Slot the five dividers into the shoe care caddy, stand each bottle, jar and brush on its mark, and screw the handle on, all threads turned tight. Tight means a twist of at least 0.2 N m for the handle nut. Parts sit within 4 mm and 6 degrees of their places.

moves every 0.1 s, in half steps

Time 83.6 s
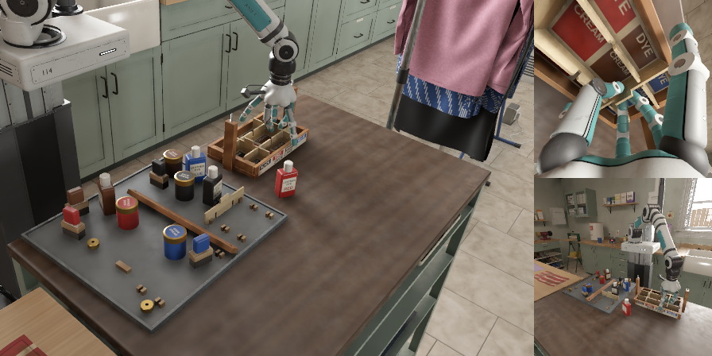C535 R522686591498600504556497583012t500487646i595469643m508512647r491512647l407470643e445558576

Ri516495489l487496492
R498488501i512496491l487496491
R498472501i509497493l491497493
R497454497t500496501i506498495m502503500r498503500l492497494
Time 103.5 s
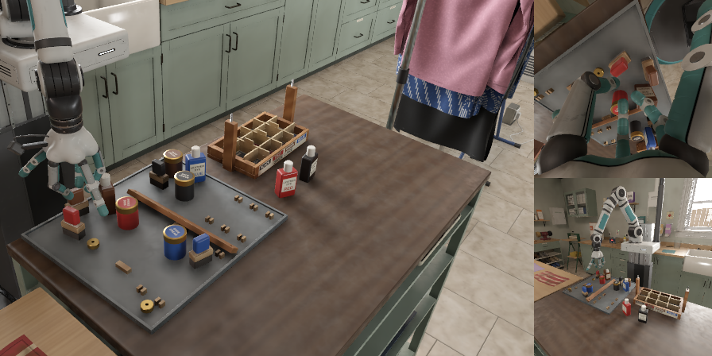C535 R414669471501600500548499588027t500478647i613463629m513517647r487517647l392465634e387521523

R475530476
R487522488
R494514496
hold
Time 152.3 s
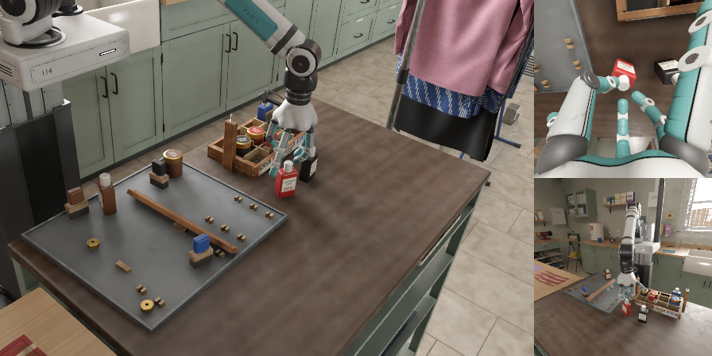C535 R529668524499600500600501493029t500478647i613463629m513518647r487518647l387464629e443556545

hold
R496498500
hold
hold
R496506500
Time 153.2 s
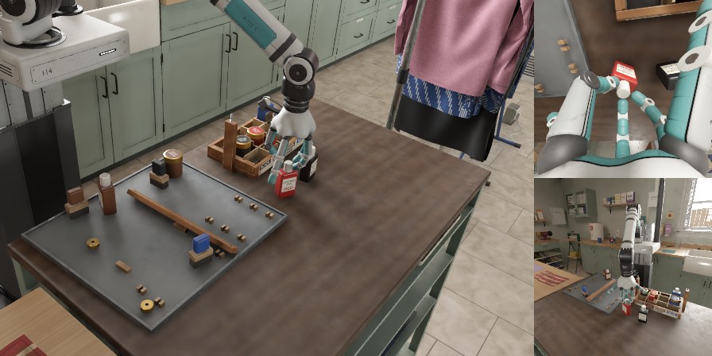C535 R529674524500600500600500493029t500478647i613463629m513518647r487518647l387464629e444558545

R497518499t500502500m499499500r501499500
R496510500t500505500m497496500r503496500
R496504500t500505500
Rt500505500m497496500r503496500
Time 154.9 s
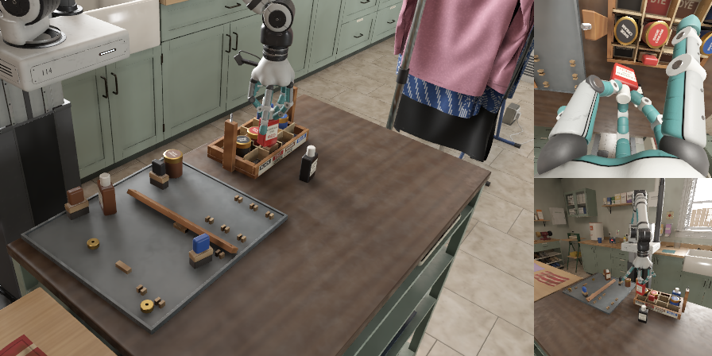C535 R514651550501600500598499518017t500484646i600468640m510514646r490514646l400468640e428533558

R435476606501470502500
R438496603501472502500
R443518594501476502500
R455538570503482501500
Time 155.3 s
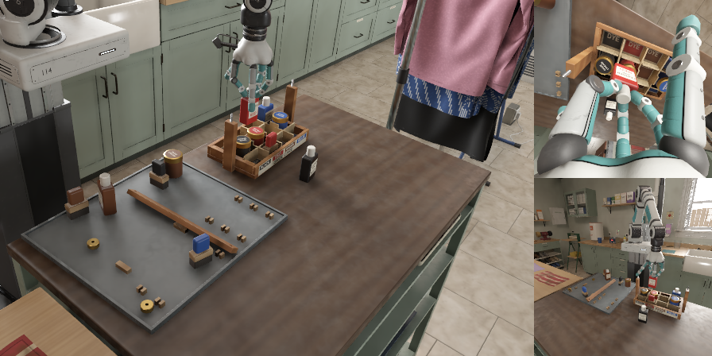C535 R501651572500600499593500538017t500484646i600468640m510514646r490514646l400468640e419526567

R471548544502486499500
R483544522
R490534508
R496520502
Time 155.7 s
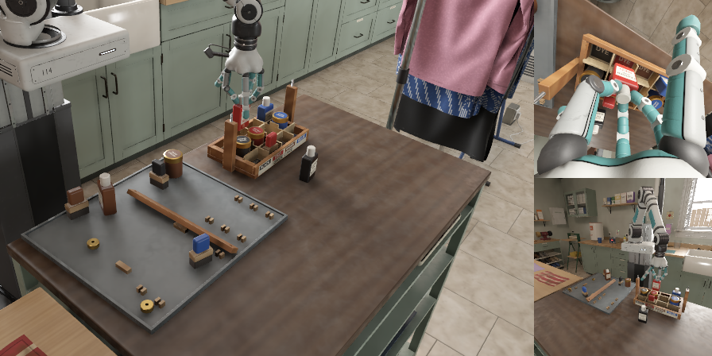C535 R497661578500600500590500543017t500484646i600468640m510514646r490514646l400468640e422528570

R498510501
hold
hold
hold
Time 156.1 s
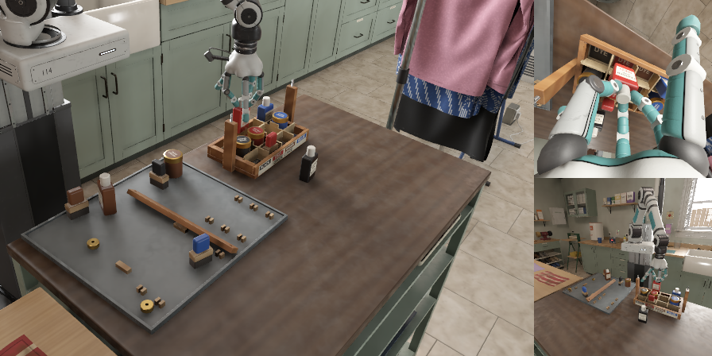C535 R497662579500600500590500543017t500484646i600468640m510514646r490514646l400468640e423529570

R497506499500498500500
R498516501
R498528501
R498534501
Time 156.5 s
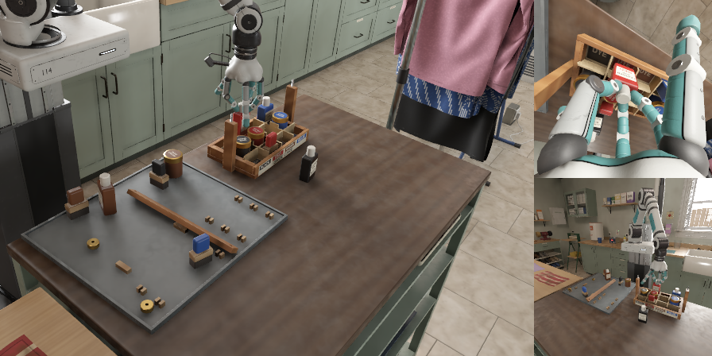C535 R497667579500600500590500544017t500484646i600468640m510514646r490514646l400468640e425531570

R496532500
R496526500
R496516500
R497508499500500500500t500508496m494493496r505493496
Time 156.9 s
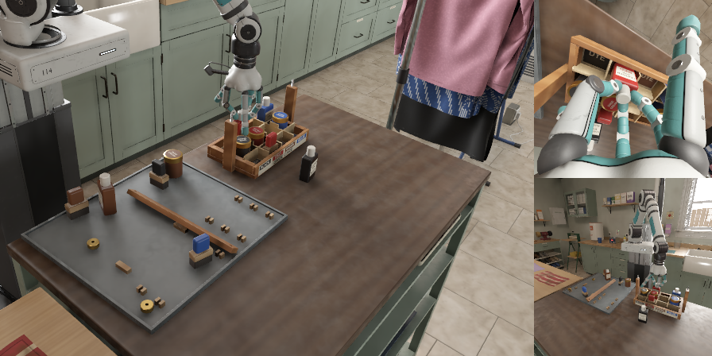C535 R497673579500600500590500544017t500484646i600468640m510514646r490514646l400468640e428534571

Rt500503499m498498499r502498499
Rt500499500m500501500r500501500
R496496500r500501500
Rm501501499
Rt500499499r500501499
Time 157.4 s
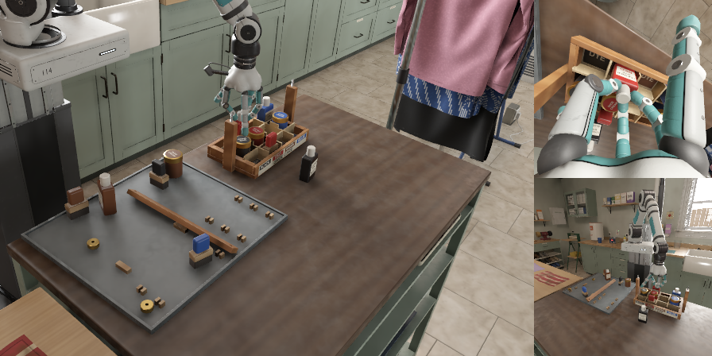C535 R497673579500600500590500544021t500482647i600468640m511515646r489515647l400468640e429534571

Rt500497499m502502499r498502499
Rt500496499m502502500r497503499
Rt500497500i501500499r498502500l499500499
R497496499t500498501i506498495l494498495
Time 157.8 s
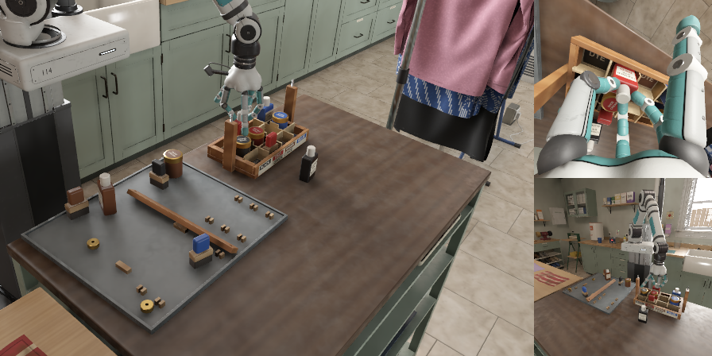C535 R497673579500600500590500544027t500479646i600468640m513517646r487517646l400468640e429534571

R497482499i507498495l495498496
R497464499t500500501i512496490m500500501r500500501l487495489
R491444493500498500500t500502499m499499500r501499500
R482432483500496500500t500506497i503499497m497496498r503496498l493498494
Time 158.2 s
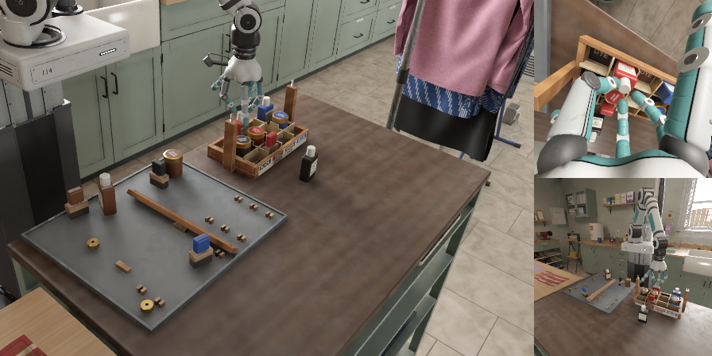C535 R496664578500600500589500545026t500479646i611464631m512517646r487517646l391464632e425530570

R465436460500490500500t500500501i503499497m499500500r501500500l496499496
R443450435500482500500t500498501m501501501r500501501l497499497
R428468417500478500500i502499498
R419484408500476500500l497499497
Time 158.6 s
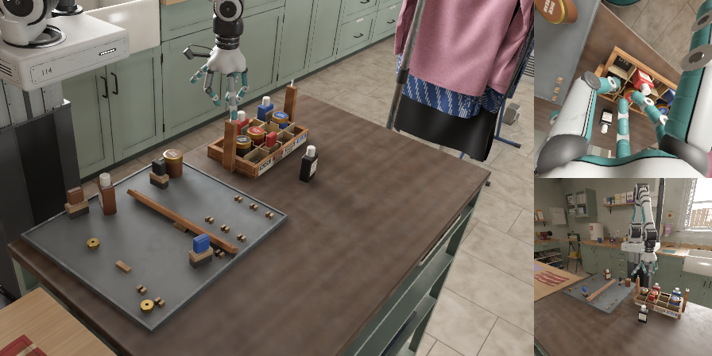C535 R484655563501600501582499557026t500479646i613463629m512517647r488517647l390464632e412521564

R418498404498474501500l496499496
R418508404498474501500
R417520406499476503500
R417528406499476503500
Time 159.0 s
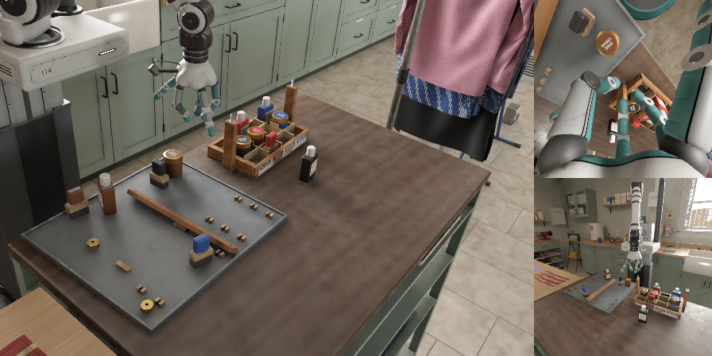C535 R466658542500600501570499571027t500479646i613463629m513517647r488517647l390464632e403517556

R419536408498476501500
R423542412498476501500
R436546429498480501500
R452546446498486501500
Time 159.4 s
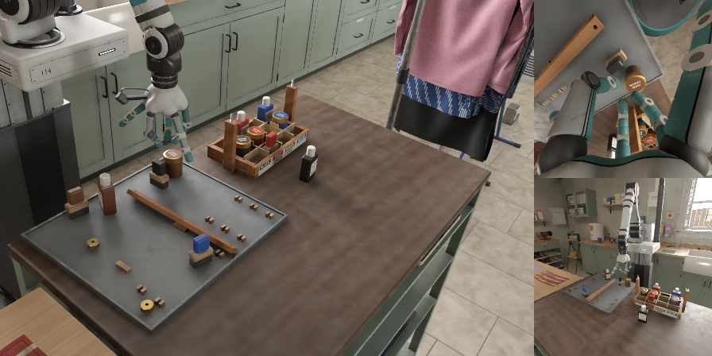C535 R452667525500600501558499582027t500479646i613463629m513517647r488517647l390464631e402518548

R471538466498492501500
R484528483498496501500
R491518493
R495510498
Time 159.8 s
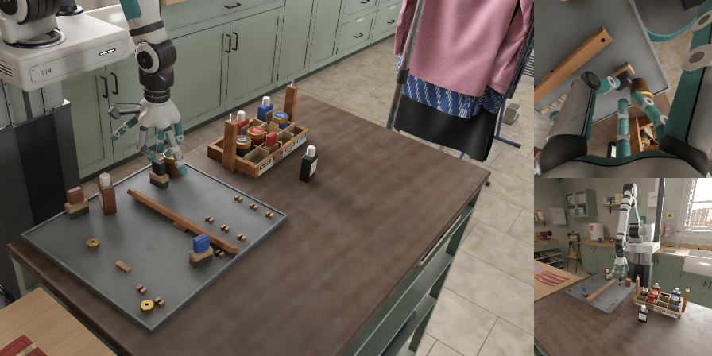C535 R449673521499600500555500583027t500479646i613463629m513517647r488517647l390464631e406520543

R497504499
hold
hold
hold
R496508500501500497500
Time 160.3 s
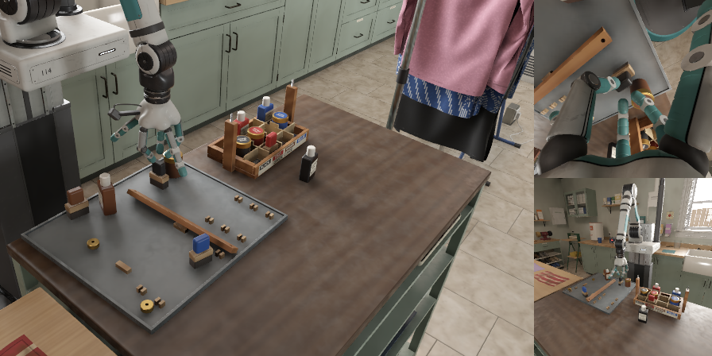C535 R449673521499600500555500583027t500479646i613463629m513517647r488517647l390464631e407521543

R496516500
R496524502
R498528501t500501500m499499500r501498500l498499498
R497520499t500504500m497496500r503496500
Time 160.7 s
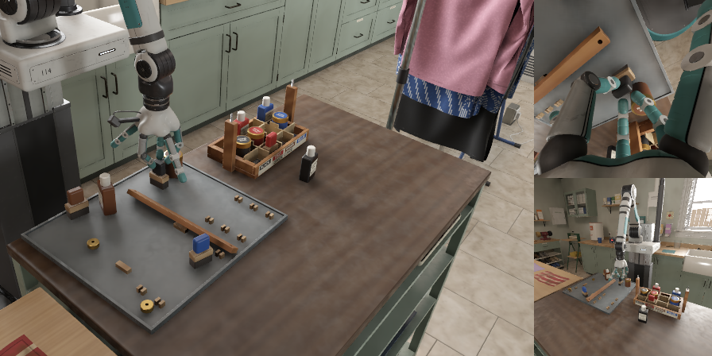C535 R449679521500600500555499583026t500479646i613463629m513517647r488517647l390464631e410524540

R497508499t500504500r503495500
Rt500504501m496496500r503495500
Rt500503500m496495499r503495499
Rt500502499m499498499r502498499
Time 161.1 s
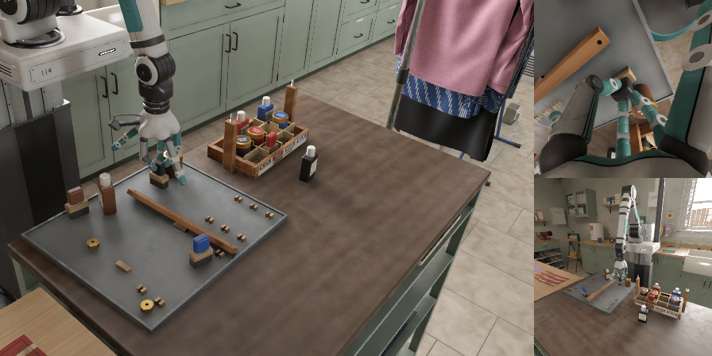C535 R449680521500600500555499583018t500482647i613463629m510514647r490514648l389464631e411524540

Rt500506496i497501503m498496497r503495497l500500499
R497496499t500511494i494502505m496493495r505493495l503501503
R497484499t500511493i494502505m496492495r505492494l506502505
R498464501500498500500t500512494i494502505r505491495l506502505
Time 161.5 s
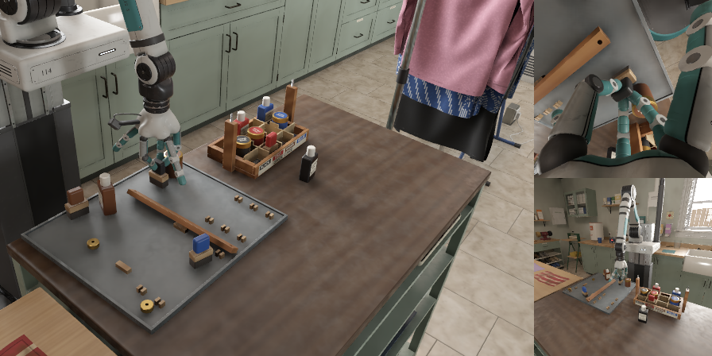C535 R449679521500600500555499583015t500483646i608465633m508512646r492512646l393465635e410524540

R507434506500492500500t500511494i494502505m496492496r503491495l506502504
R517410510500486500500i494502505r503491496l505502504
R532396515500474500500i494502504l504502503
R548394522500464500500i494502504m497492496l505502503
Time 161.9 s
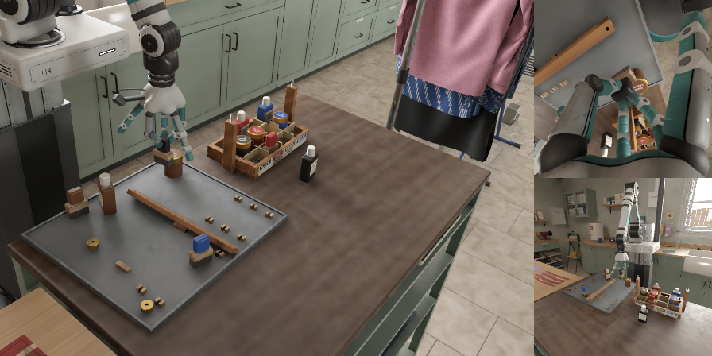C535 R453661523501600500545500589015t500483646i601467639m508512646r492512646l399467639e398516548

R561400529500454500500i494502504l502501501
R570408534500446500500i493502504r503491495l502500501
R580418539502440499500i495502503l503501502
R588428542503434501500
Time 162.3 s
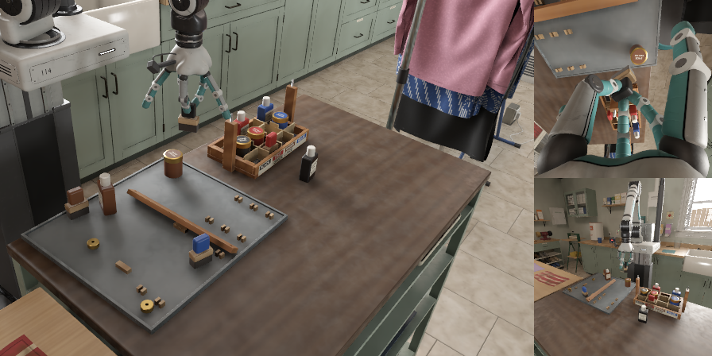C535 R469641531501600500507500600015t500483646i594469643m508512646r492512646l403469642e393513555

R595444543501428502500i497501501r502491495
R601462547500426500500
R601488547502426499500i498501501m498491495
R596512545502426499500i498501501m498491496
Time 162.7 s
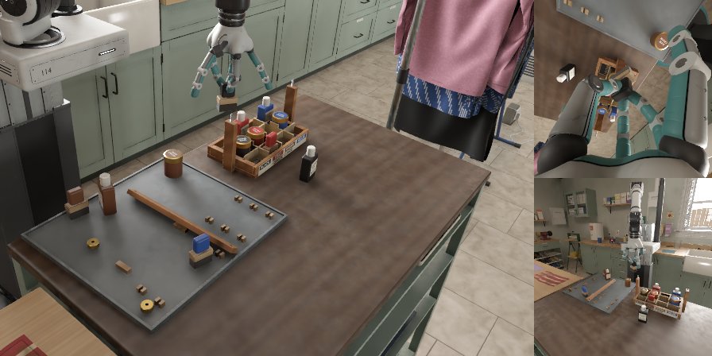C535 R488632540499600500460500591015t500483646i591471644m508512646r492512646l406470643e405517557

R583544540501436497500
R567570533501448497500
R549592525501462497500
R533606517501472497500
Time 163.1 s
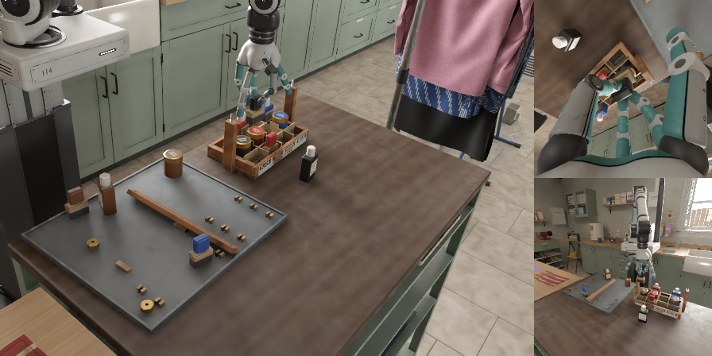C535 R507647549499600500422499562015t500483646i589471645m508512646r492512646l406470643e422528558

R516598508501484497500
R505580502501494497500
R499554498m499491496r501491496
R497536499
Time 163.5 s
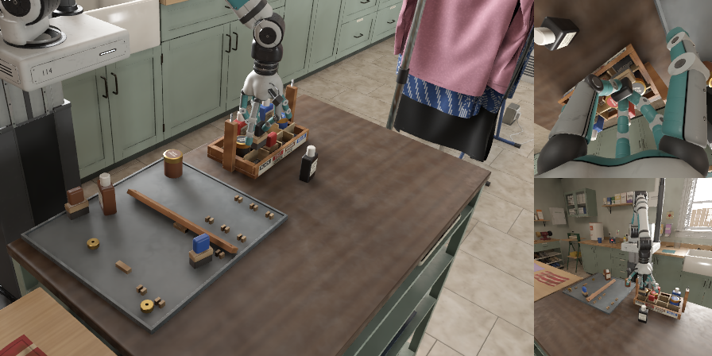C535 R510665551499600501417499555015t500483646i589471645m508512646r492512646l406470643e431537557

R497520499
R496510500
R496504500
hold
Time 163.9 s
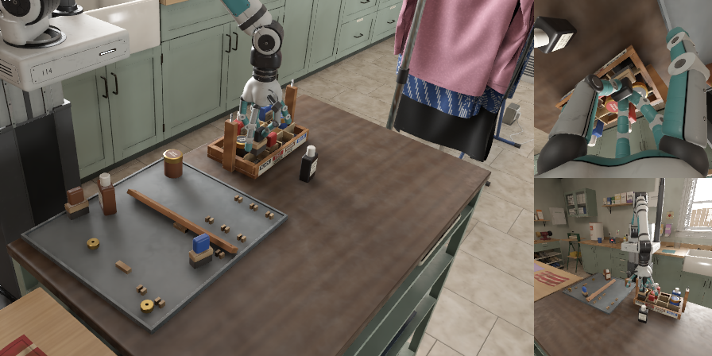C535 R510668551500600501417499556015t500483646i589471645m509512646r492512646l406470643e433538557

hold
hold
R497506497
R497516497497500499500t500512494m500491496r500490496
R497526497
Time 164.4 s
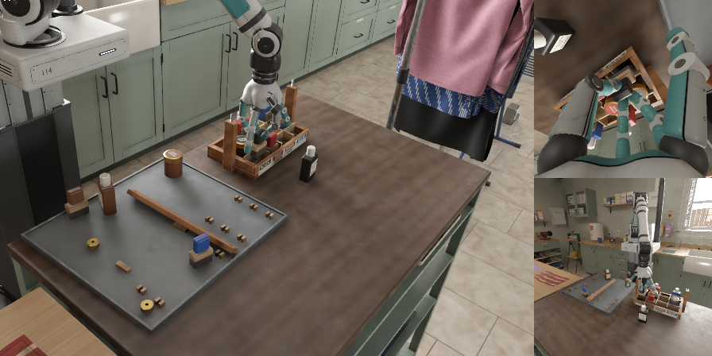C535 R510670550500600500417500556015t500483646i589471645m509512646r492512646l406470643e433539557

R497532499
R497532499
R497528499
R497516499
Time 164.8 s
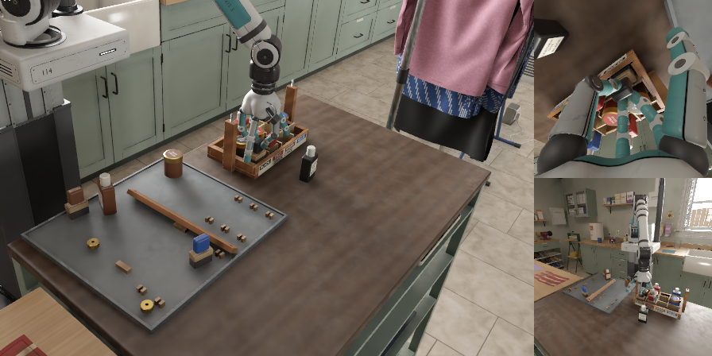C535 R510677550500600500417500556015t500482647i589471645m509511646r491511646l406470643e436543557

R497508499t500510495m499494497r501494497
Rt500503498m500498499r500498499
Rt500499500m501500500r499500500
Rm501500500r499500500
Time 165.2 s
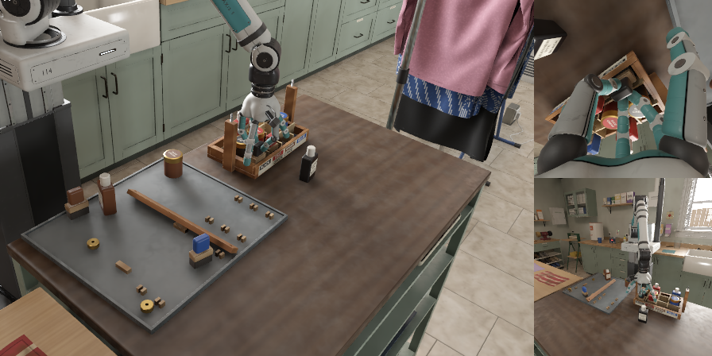C535 R510679550500600500417500556017t500481647i589471645m509512646r491512646l406470643e437544557

R496496502m501501500r499501500
Rt500499500
Rt500497500m502502500r498502500
Rt500496500m502503500r498503500
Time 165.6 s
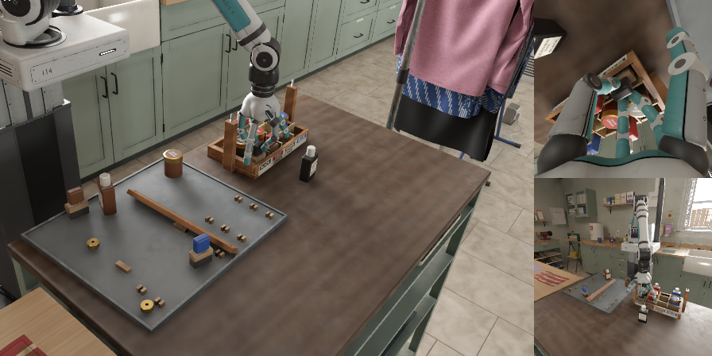C535 R510678551500600500417500556020t500479647i589471645m510513646r490513647l406470643e437544557

Rt500498500i506498497m503503500r497503500l496499497
Rt500501499i513496492m502503500r498503500l490497493
R497488499i518494489l486495490
R497472499t500501500i515495490l488496491
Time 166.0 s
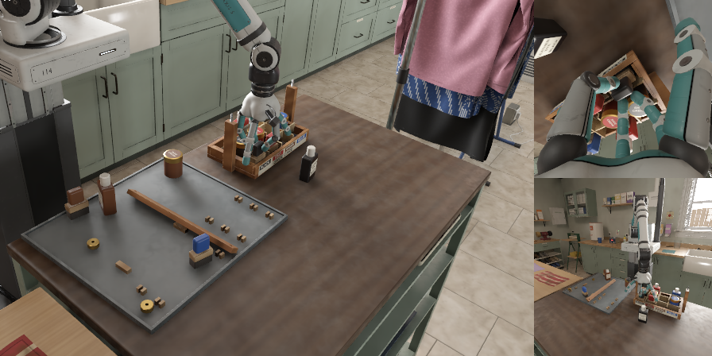C535 R510678551500600500417500556026t500478646i601467639m512517646r488517646l397467637e437543557

R497446499i510496492l491497493
R495418498i505498495
R487400494501508502500i503499497l496499496
R475400486501520502500i504499496
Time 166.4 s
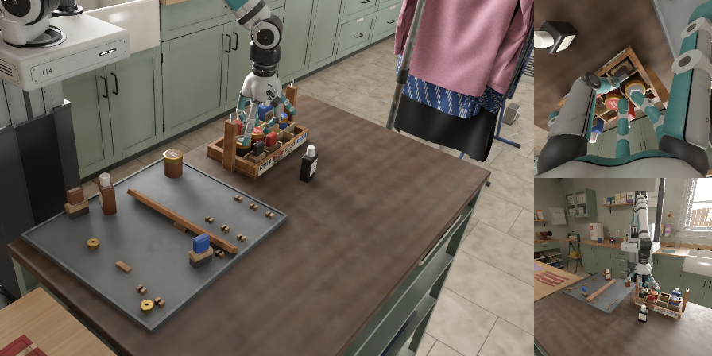C535 R509662550500600500418500558027t500478647i609464633m513517646r488517647l389464631e429535557

R457410474500538500500i504499496
R437422461500558500500
R416440448501576502500
R404458440501586502500
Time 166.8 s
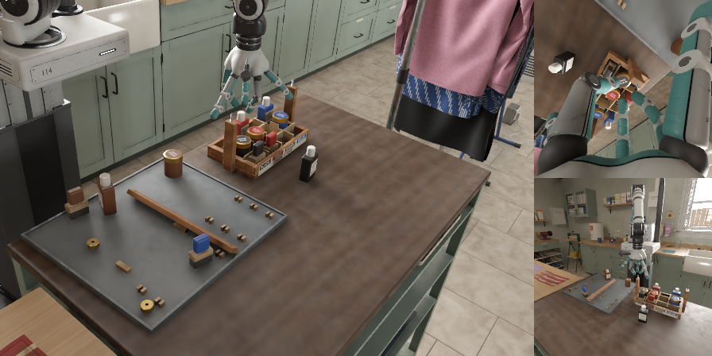C535 R496645542500600500449500586027t500478647i609465632m513517646r488517647l387464629e414523555

R399474437500592500500
R397488438500594500500
R397498438501594502500
R396506436499594503500
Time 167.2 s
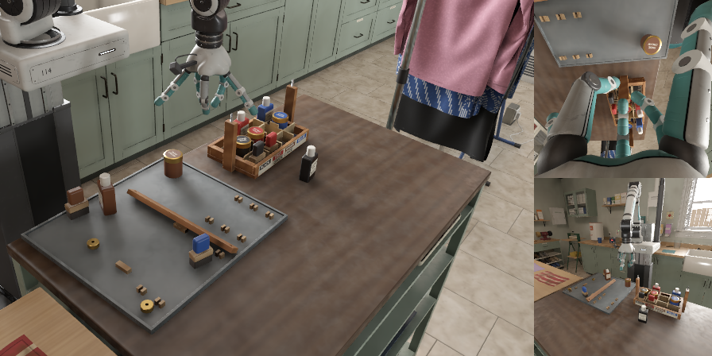C535 R475642528501600501517499599027t500478647i609465632m513517646r488517647l387464629e399515553

R396512436499594503500
R396518436501594502500
R396524436500594500500
R398528436498594501500
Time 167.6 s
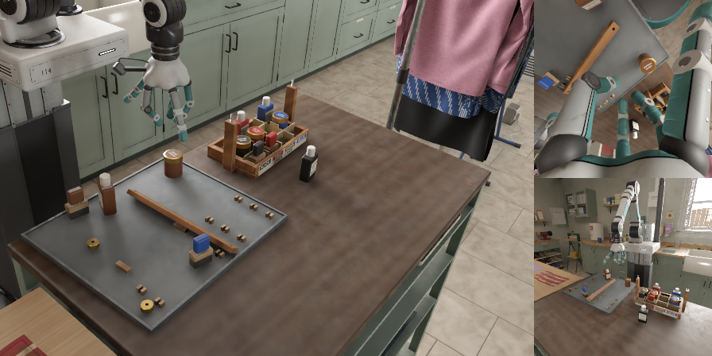C535 R453646514501600501578499563027t500478647i609465632m513517646r488517647l387464629e389512550

R396532436499594503500
R399536437499594503500
R399542437499592503500
R400548439498590501500
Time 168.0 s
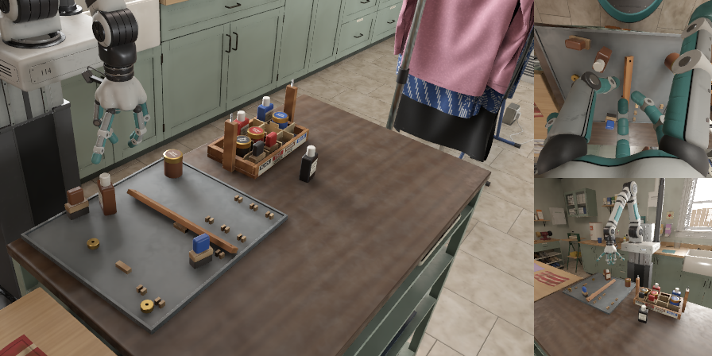C535 R431654500500600501600500497027t500478647i609465632m513517646r488517647l387464629e385512545

R407552441498584501500
R414556447499578503500
R431554457499564503500
R449548469498546501500
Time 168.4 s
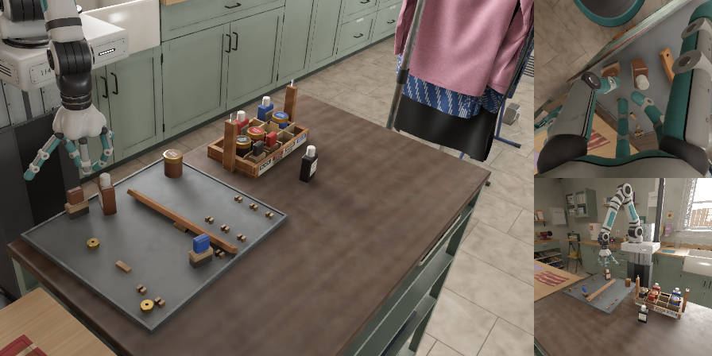C535 R413665489500600501582500442027t500478647i609465633m513517646r488517647l387464629e385516533

R466538479498530501500
R480528489498516501500
R491520495498508501500
R495514498
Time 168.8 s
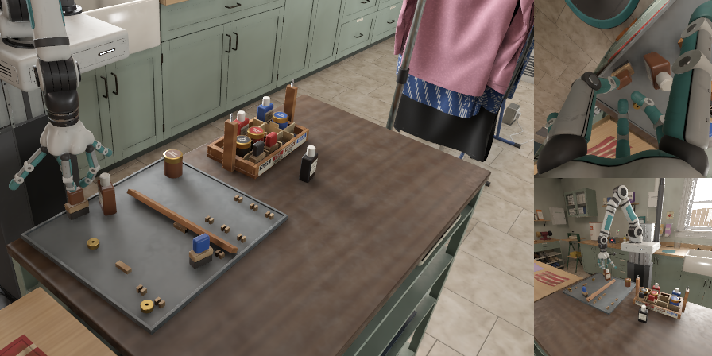C535 R408672485500600500571500430027t500478647i609465633m513517646r488517647l387464629e386519526

R497508499
hold
hold
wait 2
R499498503
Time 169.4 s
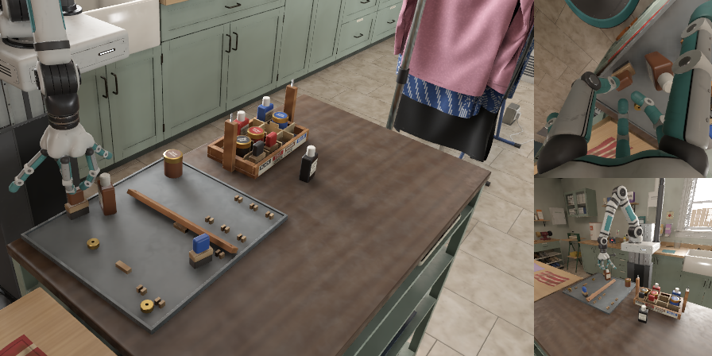C535 R408674485500600500571500430027t500478647i609465633m513517646r488517647l387464629e387520525

hold
R499500503
hold
hold
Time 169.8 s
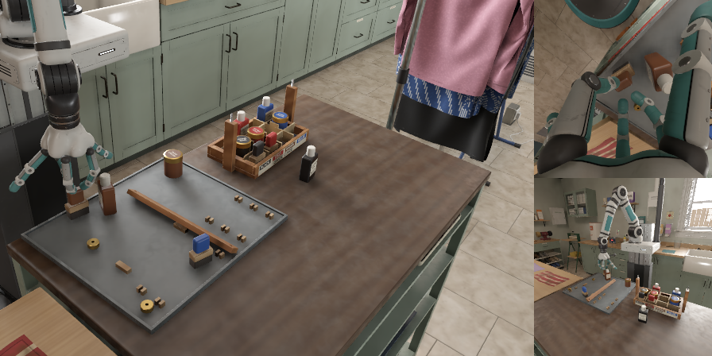C535 R408674485500600500571500430027t500478647i609465632m513517646r488517647l387464629e387520525

hold
R498506501
R498516501502502499500
R500524500
R500528500
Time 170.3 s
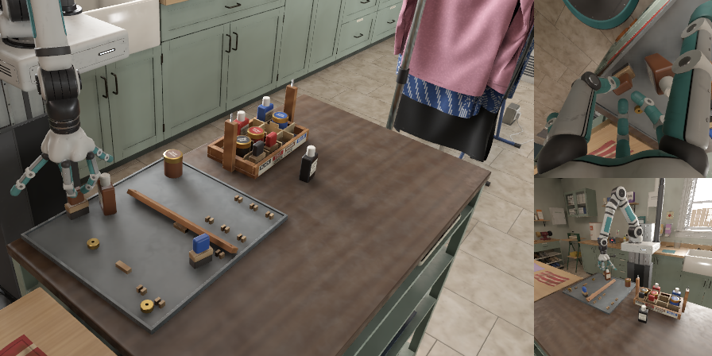C535 R409677485500600501571501429027t500478647i609465633m513517646r488517647l387464629e388522522

R498526501
R496522502t500502500m499499500r501499500
R496514502t500506500m497496500r503496500
R498506501
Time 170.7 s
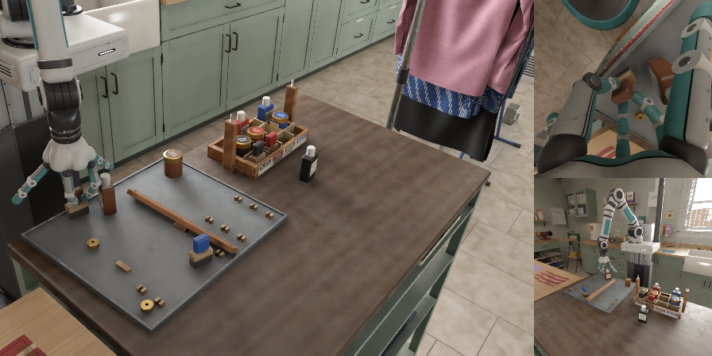C535 R408682485500600501571501429024t500481647i609465632m512516647r488516647l387464629e390525518

Rt500506500m497496500r503496500
Rt500501500m500499500r503495500
Rt500505497i503499497m498497498r502497498l501500501
Rt500509495i500500499m496494496r504494496l505501504
